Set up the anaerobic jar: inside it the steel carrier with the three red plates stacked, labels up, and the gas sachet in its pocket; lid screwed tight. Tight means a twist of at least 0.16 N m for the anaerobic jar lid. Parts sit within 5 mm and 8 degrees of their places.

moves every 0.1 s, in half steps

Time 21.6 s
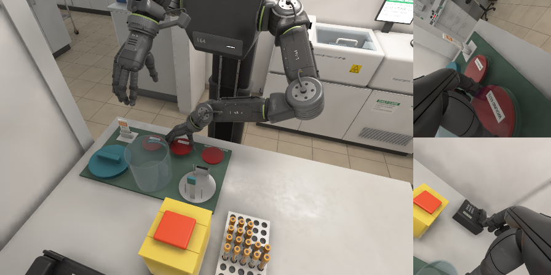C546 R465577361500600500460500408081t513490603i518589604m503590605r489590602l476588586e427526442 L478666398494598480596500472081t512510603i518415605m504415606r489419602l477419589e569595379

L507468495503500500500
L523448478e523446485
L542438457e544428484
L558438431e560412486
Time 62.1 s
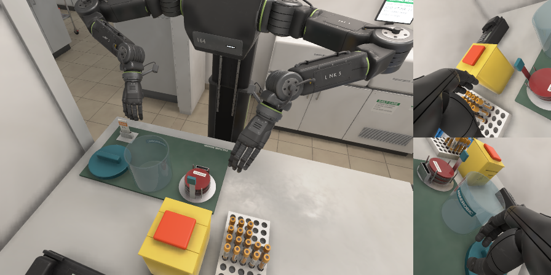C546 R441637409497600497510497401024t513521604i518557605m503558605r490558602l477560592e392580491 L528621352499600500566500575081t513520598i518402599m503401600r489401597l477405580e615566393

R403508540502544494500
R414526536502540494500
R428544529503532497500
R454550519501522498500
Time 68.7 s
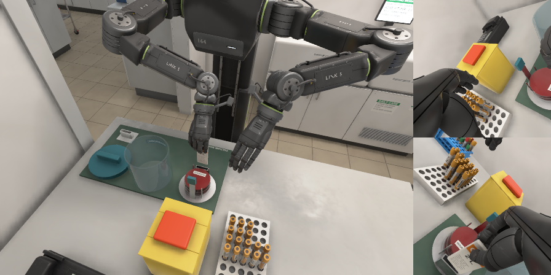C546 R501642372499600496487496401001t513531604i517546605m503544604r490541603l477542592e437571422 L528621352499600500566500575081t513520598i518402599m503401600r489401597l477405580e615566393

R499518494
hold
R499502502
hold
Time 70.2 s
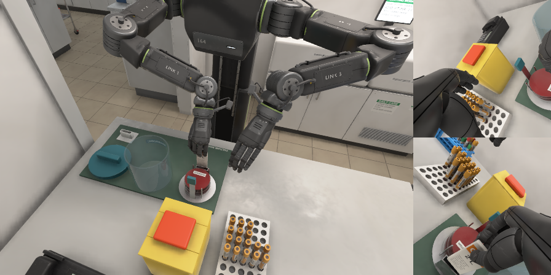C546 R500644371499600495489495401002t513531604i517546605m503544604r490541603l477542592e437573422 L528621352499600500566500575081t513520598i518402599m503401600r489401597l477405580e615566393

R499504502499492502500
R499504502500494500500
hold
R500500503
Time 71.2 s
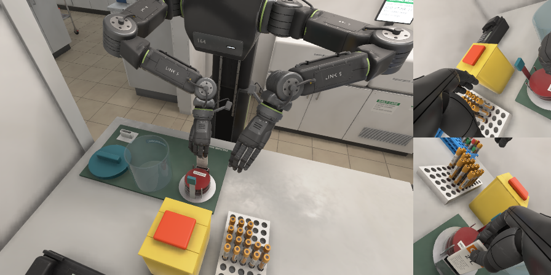C546 R501645371498600495492495400002t513531604i517546605m503544604r490541603l477542592e437573422 L528621352499600500566500575081t513520598i518402599m503401600r489401597l477405580e615566393

R499506502
R499508502
R497510503
R499510504
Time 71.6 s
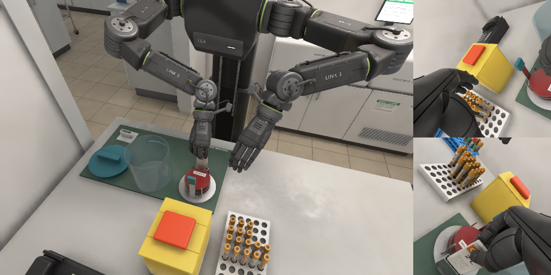C546 R501646371497600495492495400002t513531604i517546605m503544604r490541603l477542592e438574422 L528621352499600500566500575081t513520598i518402599m503401600r489401597l477405580e615566393

R499510504
R500512503
R499516502
R499524502
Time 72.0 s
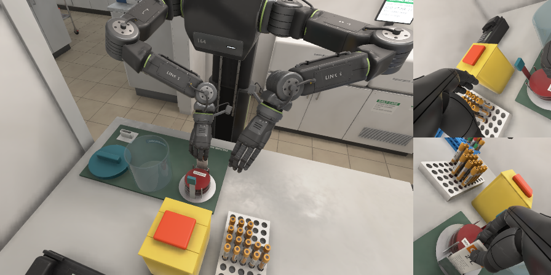C546 R501649371497600495492495400002t513531604i517546605m503544604r490541603l477542592e438576422 L528621352499600500566500575081t513520598i518402599m503401600r489401597l477405580e615566393

R499528502e508516499
R500528503e508514499
R499524504e508514499
R499516504e506512499
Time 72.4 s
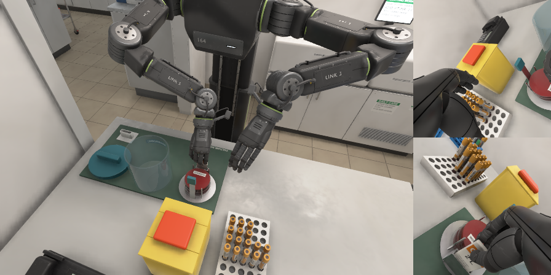C546 R501654371497600495492495400002t513531604i517546605m503544604r490541603l477542592e439578422 L528621352499600500566500575081t513520598i518402599m503401600r489401597l477405580e615566393

Re503506500
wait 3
Lt500498502i501503502m500502502r500507502
Lt500495503i502506504m501504503r500536501l501517508
Lt500492504i502508504m502507504r501556484l504548504
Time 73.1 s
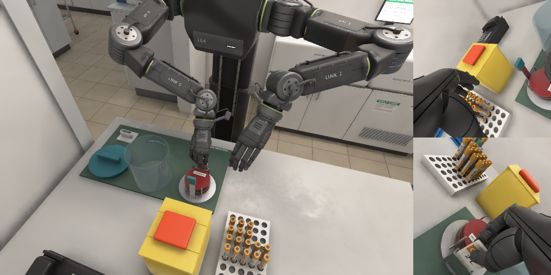C546 R501655371497600495492495400002t513531604i517546605m503544604r490541603l477542592e439579422 L528621352499600500566500575081t513518600i519404601m503403601r489415600l477409583e615566393

Lt500493503i501507503m502507504r502552464l506559480
Lt500495502r502527461l504540461
Lr501508476l502514469
Rt499510497 Ll501501488
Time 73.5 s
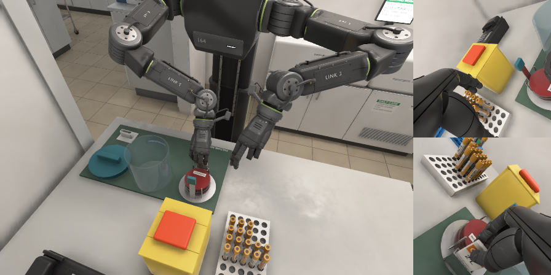C546 R501655371497600495492495400002t513531604i517546605m503544604r490541603l477542592e439579422 L528621352499600500566500575081t513511603i520411604m505410605r491466559l482468554e615566393

Lr501500496
Rt500505499i500496499m500499500r500499499 Ll500500498
Rt500500499i500501500m500501500r500500501 Ll500500498
Rt500499500r500501500l500501500
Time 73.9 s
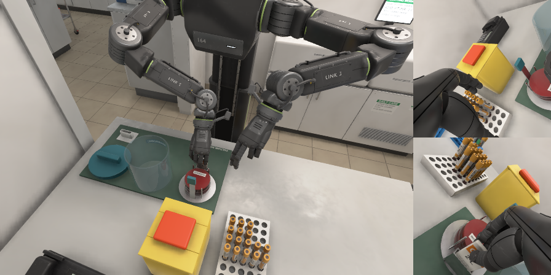C546 R501655371497600495492495400002t513530604i517546606m503544605r490541602l477542592e439579422 L528621352499600500566500575081t513511603i520411604m505410605r492466556l482468551e615566393

Rt500499500i500502500m500502500r500502500l500502500
Rt500498500i500502500m500503500r500503499l500503500
Rt500498500i500503500m500503500r500503500l500504500
Rt500493500i500509500m500510500r501508500l500510500
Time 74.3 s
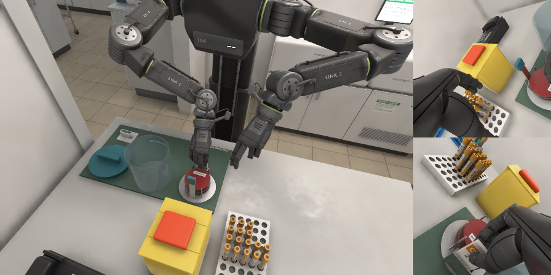C546 R501655371497600495492495400008t513528604i517549606m503547605r490544602l477545592e439579422 L528621352499600500566500575081t513511603i520411604m505410605r492466555l482468551e615566393

Rt500495500i500508500r500511500l500513500
Rm500507501l500510500
Rr499507500l500506500
Rt500499500
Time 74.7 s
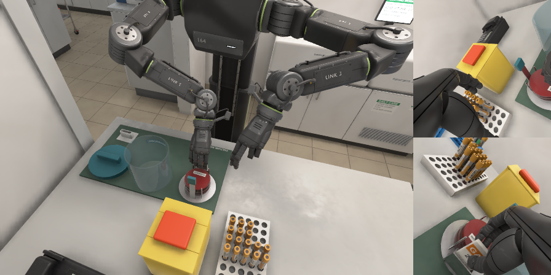C546 R501655371497600495492495400021t513523604i517557606m503556605r490555602l476557592e439579422 L528621352499600500566500575081t513511603i520411604m505410605r492466555l482468551e615566393

hold
R499492502 Lt500495501i500510501m500506500
R499480502 Lt500489501i500515501m500512500
R499462502 L492500501498498499500t500489501i500514501m500512500
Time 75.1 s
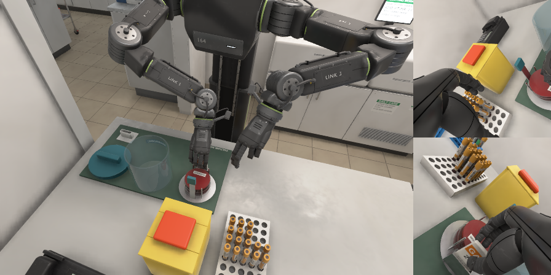C546 R501653371497600495492495400022t513522604i517557606m503557605r489557603l476558592e439578422 L528621352499600500566500575074t513505604i520421605m505416605r492466555l482468551e615566393

R499444504 L480504499498494499500t500488500i500513500m500512500
R482436516498498499500t500494500i500505500m500506500r500505500l501506500e474454507 L457510496500486500500t500488500i500512500m500512500
R452434534496494499500t500490500i500510500m500510500r500509500l501510500 L431516493500476500500t500488500i500512500m500512500
R420444551496490499500r500509500 L409522491500470500500t500488500i500505500m500512500
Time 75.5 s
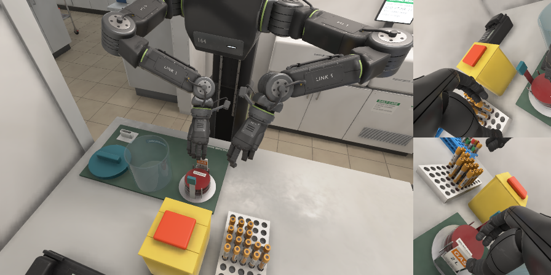C546 R498643373498600494493494400032t513517604i517562606m503562606r489562603l477564592e434571424 L522623350500600500560500580043t513490605i520437605m505432605r492466555l482468551e609566388

R399454565496486499500l500505500 L397526491498466499500t500490500i500505500m500505500
R390462573496484499500e384460586 L392526490498466499500t500497500m500505500
R387464576493484499500e387462602 L392526490498464499500t500497500m500504500
R387464573493484499500e393464617 L402532491499466502500t500497499m500503499l500500499
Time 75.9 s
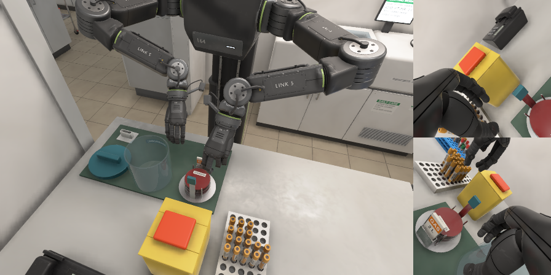C546 R479636384499599490502490401042t513512604i517567606m503566605r489567603l477569592e414564438 L504628348501600501543499591029t513482605i520441605m505440605r492466555l482468551e588568378

R385466572493484499500e401470633 L417544492499470502500t500491498i500505499m500504499r500500498l500500498
R384466571496484499500e412472647 L440550495499478502500t500498500i500501500m500501500r499500500l500499500
R384466568496482499500 L464548500t500502501i500499501m500499501
R383466565494482498500e435496679 L486536502497494500500i500497501r500500501l500500501
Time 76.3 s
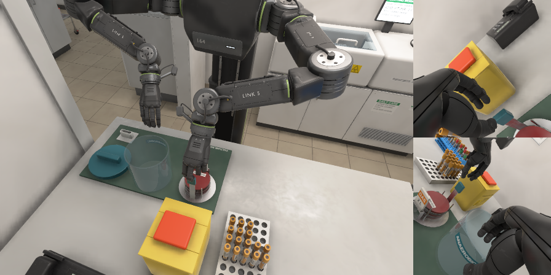C546 R459630395501599485512485402042t513512604i517567606m503567605r489567603l477569592e397559463 L492636346500600501529499596023t513478604i520443605m505442605r491466555l482467550e573573375

R385466564494482498500e452522690 Li500499500m500499500
R387468563494484498500e472534688 L502506501
R391470559494484498500e494534667
R407474548494486498500e506528633
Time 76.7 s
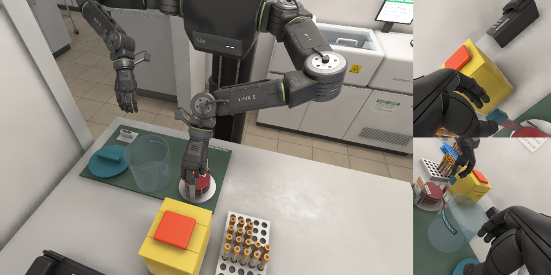C546 R439624406504598482522481404042t513512604i517567606m503567605r489567603l477569592e391564496 L491638346500600500528500596026t513480605i520442605m505441605r492466555l482467550e572575375

R431480534496490499500
R460488521497494500500
R482494509
R495498503500500500500
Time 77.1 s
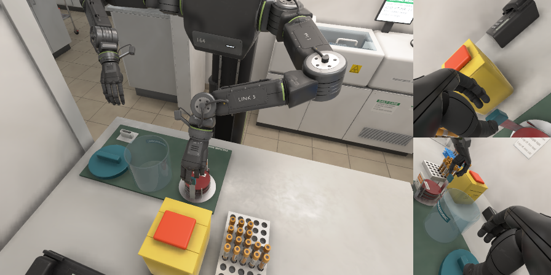C546 R430621410506598480527479406042t513512604i517567606m503567605r489567603l477569592e392567508 L491638346500600500528500596026t513480605i520442605m505441605r492466555l482467550e572575375

R502498501
hold
hold
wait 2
R504500501 L504498501
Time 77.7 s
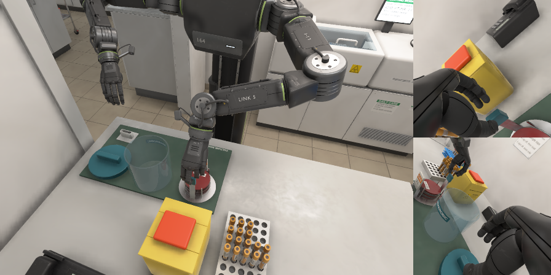C546 R429621411506598480527479406042t513512604i517567606m503567605r489567603l477569592e392567509 L491638346500600500528500596026t513480605i520442605m505441605r492466555l482467550e572575375

hold
L504498501
R504498501
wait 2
L502506501
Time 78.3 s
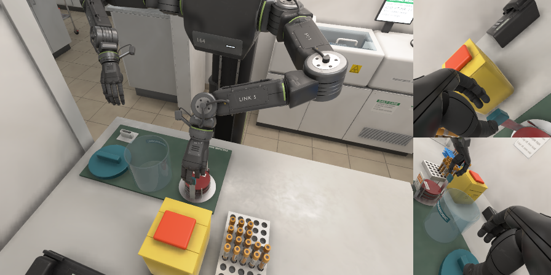C546 R430621410506598480527479406042t513512604i517567606m503567605r489567603l477569592e392567508 L491638346500600500528500596026t513480605i520442605m505441605r492466555l482467550e572575375

L502512501
L502522501
L503528500
L503528500
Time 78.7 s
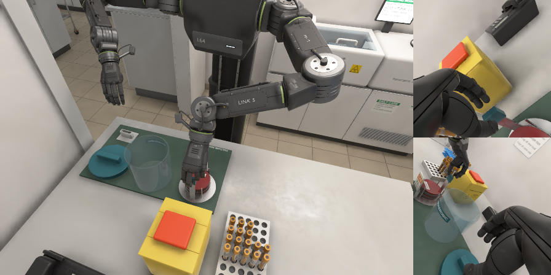C546 R430621410506598480527479406042t513512604i517567606m503567605r489567603l477569592e392567508 L491642346500600500528500596026t513480605i520442605m505441605r492466555l482467550e571577375

L502522501
L503512503
hold
hold
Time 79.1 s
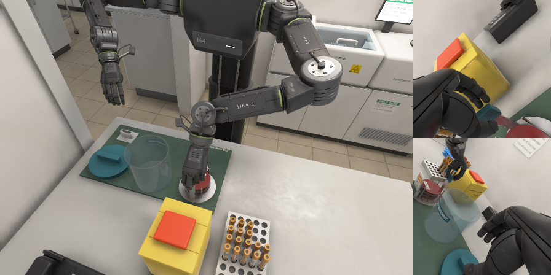C546 R430621410506598480527479406042t513512604i517567606m503567605r489567603l477569592e392567508 L491645346500600500528500596026t513480605i520442605m505441605r492466555l482467550e571578375

Lt500496500i500503500m500503500
Lt500494500i500505500m500505500
Lt500494500i500505500m500505500
L502500501t500494500i500506500m500505500
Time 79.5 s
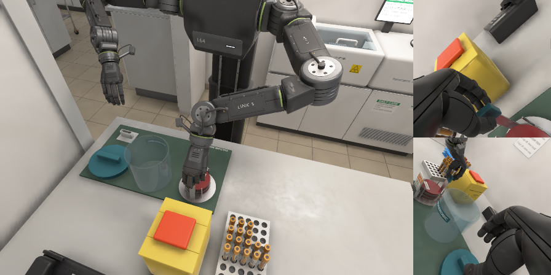C546 R430621410506598480527479406042t513512604i517567606m503567605r489567603l477569592e392567508 L491645346500600500528500596015t513474605i520447606m505446605r492466555l482467550e571578375

Lt500495500i500506500m500505500
Lt500495500i500506500m500505500
Lt500495500i500506500m500505500
Lt500500499i500501499m500505500
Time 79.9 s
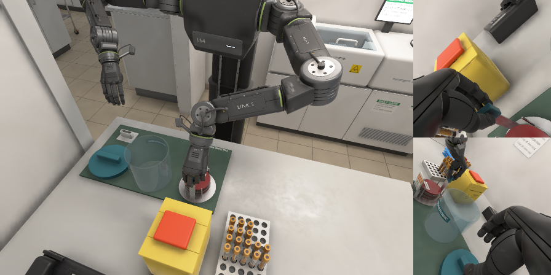C546 R430621410506598480527479406042t513512604i517567606m503567605r489567603l477569592e392567508 L491645346500600500528500596007t513471605i520452606m505451606r492466555l482467550e571579375

Lt500494498i499504498m500502499
Lt501485495i499507497m500505497r500500498l500500498
Lt502478491i498511496m499508495l501500498
Lt503477491i498511496m499509495r500500497l501500498
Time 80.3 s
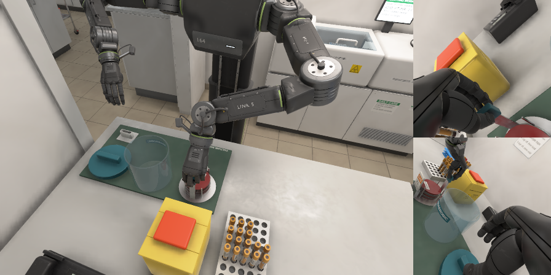C546 R430621410506598480527479406042t513512604i517567606m503567605r489567603l477569592e392567508 L491645346500600500528500596005t513470605i520452606m505452605r492466553l482467548e571579375

Ll501499498
Li497512495r500500498
Lr500500498l500500498
hold
Lr500500498l500500498
hold
L503496500501500498500r500500498l500499498
L503492500507500498500
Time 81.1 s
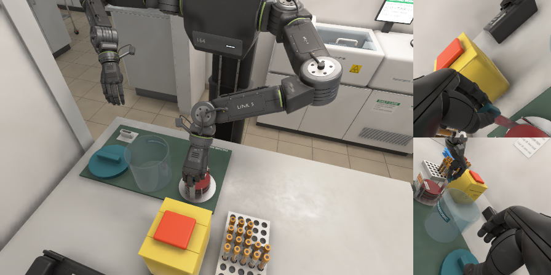C546 R430621410506598480527479406042t513512604i517567606m503567605r489567603l477569592e392567508 L491645346500600500528500596005t513469605i519452605m505452605r492466549l482466545e571579375

L501486498513500497500
L501478498518500497500t502479491r500499499l500499499
L500474500522502495500e485476496
L501474498522500492500
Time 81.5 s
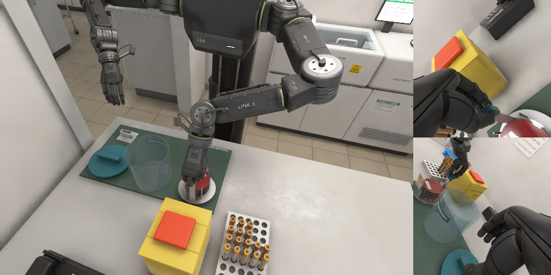C546 R430621410506598480527479406042t513512604i517567606m503567605r489567603l477569592e392567508 L491642346503600510528490595005t513470605i519453605m505453604r492465548l482465543e570576375

L500468500521500494500
L502456501514500496500i499510497m500507497r499499499
L502440501510500498500
Re500498497 L502418501e498444499
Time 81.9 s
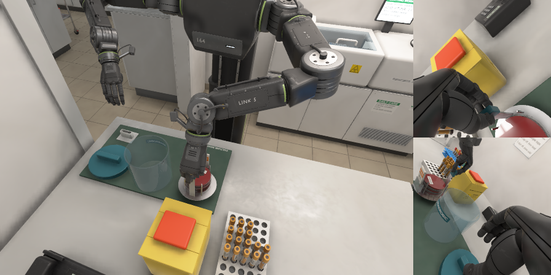C546 R430621410506598480527479406042t513512604i517567606m503567605r489567603l477569592e392567508 L491636346506598519528480594005t512471605i520453606m506453604r491465547l482465543e569572374

L502402501e497422500
L502386501e495394506
L500380503e496396512
L493380505e486398517
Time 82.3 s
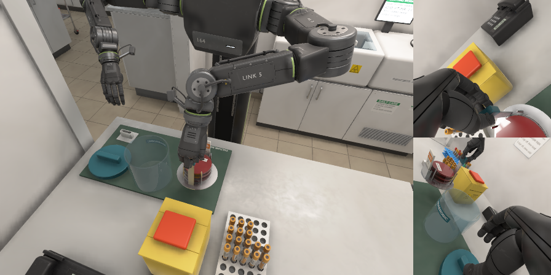C546 R430621410506598480527479406042t513512604i517567606m503567605r489567603l477569592e392567508 L491618346506598519527480594006t512471605i520453606m506452605r491464547l482465543e569556375

L481388508e474408520
L452420515e448428520
L426454522t503477490r500499500e419460514
L405482529e403486512
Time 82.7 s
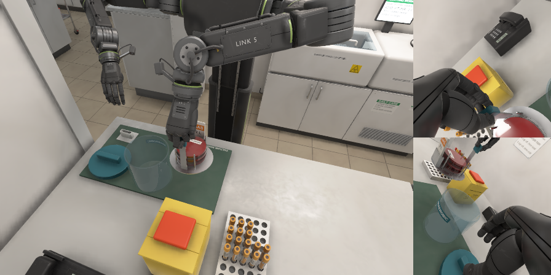C546 R430621410506598480527479406042t513512604i517567606m503567605r489567603l477569592e392567508 L484603348506598520527479594005t512471605i520454606m506452605r491464547l482465543e562543378

L399494529e400502512
L398500531e398510515
L401502531e398516521
L408500531e406518524
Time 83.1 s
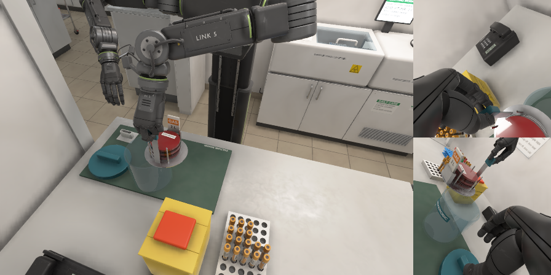C546 R429621410506598480527479406042t513512604i517567606m503567605r489567603l477569592e392567508 L465603353507598520527479594005t512471605i520454606m506452605r491464547l482465543e544543381

L419500527e415520526
L440500521
L460500514
L481498508
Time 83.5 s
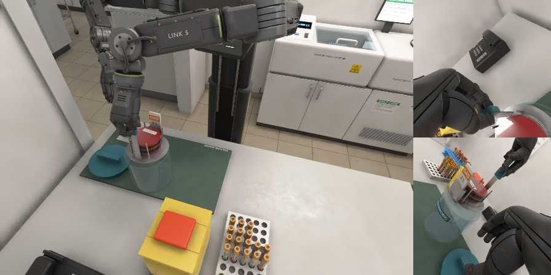C546 R429621410506598480527479406042t513512604i517567606m503567605r489567603l477569592e392567508 L453603356507598520527479594005t512471605i520453606m506452605r491464547l482465543e532546385

Lt504477490
hold
hold
hold
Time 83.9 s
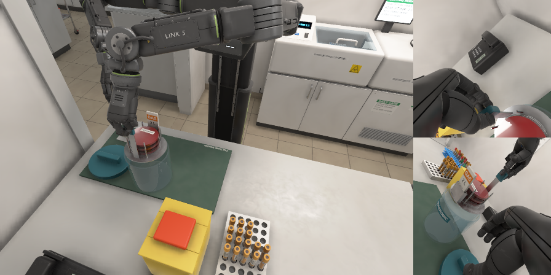C546 R430621410506598480527479406042t513512604i517567606m503567605r489567603l477569592e392567508 L452603357506598520527479594005t513471605i520453606m506452605r491464547l482465543e531546385

L503506503500496503500
L505514504500492503500
L506522505499490504500
L508522506499490504500
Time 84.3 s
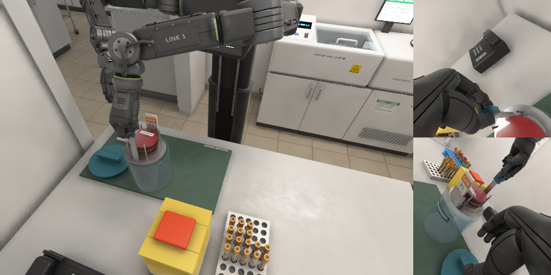C546 R429621410506598480527479406042t513512604i517567606m503567605r489567603l477569592e392567508 L452606357504598519524480595005t513471605i520453606m506452605r491464547l482465543e531547385

L508520509
L508514509
L507512508
L505514507
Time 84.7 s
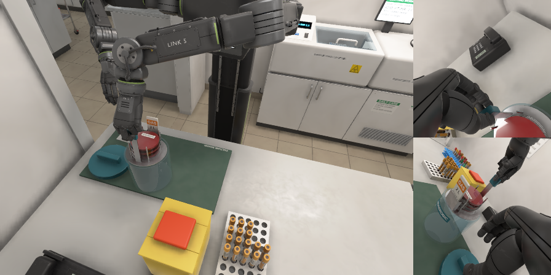C546 R430621410506598480527479406042t513512604i517567606m503567605r489567603l477569592e392567508 L452610358502598519522481596005t513471605i520453606m506452605r491464547l482465543e532548384

L503520503
L503524497
L501526493500500500500
L500530490497500500500e489518501
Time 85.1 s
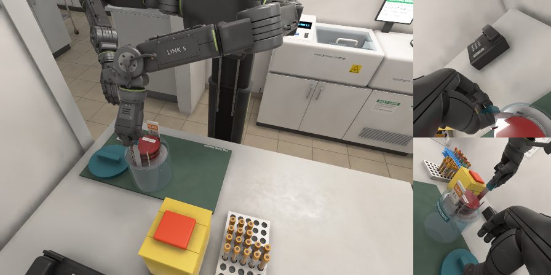C546 R429621410506598480527479406042t513512604i517567606m503567605r489567603l477569592e392567508 L452615357502598519522481596005t513471605i520453606m506452605r491464547l482465543e531551384

L501534493490500502500e490512502
L502536494483500505500
L503540500472500506500t505477490i498510495
L505542504462498508500e494512501
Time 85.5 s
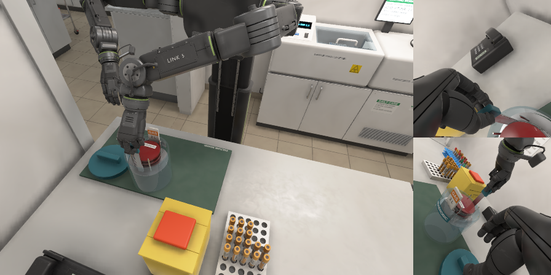C546 R430621410506598480527479406042t513512604i517567606m503567605r489567603l477569592e392567508 L452622356500600507522493597005t513470605i520453606m506452605r491464547l482465543e530553384

L505546507458498510500e493522499
L505548507456498510500e483532502
L505550507456498510500
L504546508458500510500m498510495e477540507
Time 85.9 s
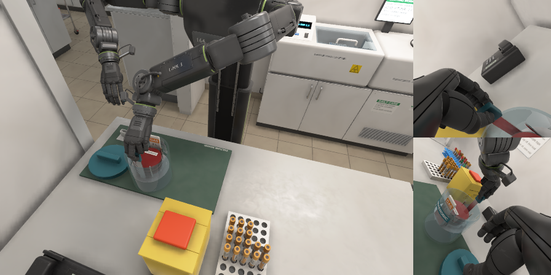C546 R430621410506598480527479406042t513512604i517567606m503567605r489567603l477569592e392567508 L452631356494598480521521596005t513469604i520452606m506451606r491464547l482465543e528557384

L504540511465500508500e483544505
L506530512471500507500e487544503
L506524512479500506500e492544501
L506522512486500504500e494538501
